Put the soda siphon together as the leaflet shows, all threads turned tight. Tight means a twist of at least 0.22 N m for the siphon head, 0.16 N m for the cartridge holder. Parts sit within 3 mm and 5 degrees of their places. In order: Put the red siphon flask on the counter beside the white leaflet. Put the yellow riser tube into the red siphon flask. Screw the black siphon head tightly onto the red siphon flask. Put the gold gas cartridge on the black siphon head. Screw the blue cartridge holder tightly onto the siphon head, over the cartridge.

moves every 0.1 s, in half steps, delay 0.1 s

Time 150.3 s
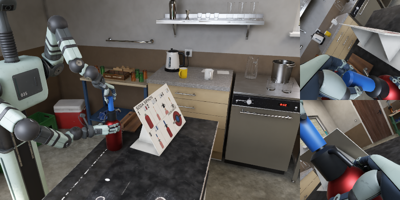C524 R442658533542513590591500458074t514499605i519582605m505589605r491592602e373618452 L443624535500600501429500429023t512478604i520443606m506443605r491465548e385524544

L500500500497602501500t502488497i499509497r500499499
L499502497497602501500e517478593
L499502497497602501500
L499500497500602500500t503485496i499510497m499505498
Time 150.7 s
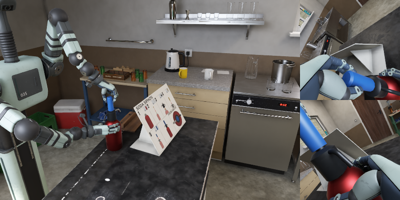C524 R442658533542513590591500458074t514499605i520582605m505589605r491592602e373618452 L443624534500600500400500497023t512478604i520443605m506443605r491464547e388519564

L498502499500600500500t503480494i498513497m499508498e538514629
L497502497497600501500t504478493i498514496m500509497
L497500497497602501500
L497500497499604502500m500508497
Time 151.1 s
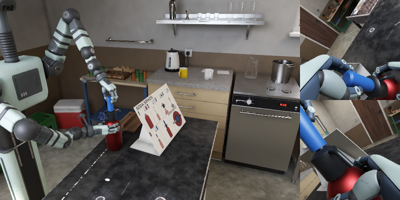C524 R441658533542513590591500458074t514498605i520582605m505589605r491592602e373618452 L443624534500600500424500565022t511478604i520443606m505444605r491464547e396524590

L497502497499606502500t504479493i499513496
L496500499499604502500
L496500499499604502500t504480494i499511497m500506498
L496500499499606502500t504481494m500505498
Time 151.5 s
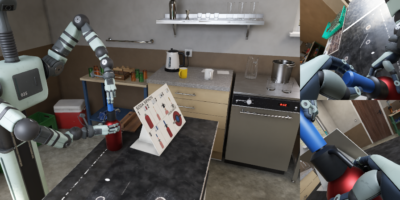C524 R441658533542513590591501458074t514498605i520581605m505589605r491591602e373618452 L443624535501600500489500599022t511479604i520444605m505444604r491464547e403532596

L498500499499604502500i498510497
L497500501500604500500t504482494
L496498500502604501500t503482495m500504499
L496498500502604501500
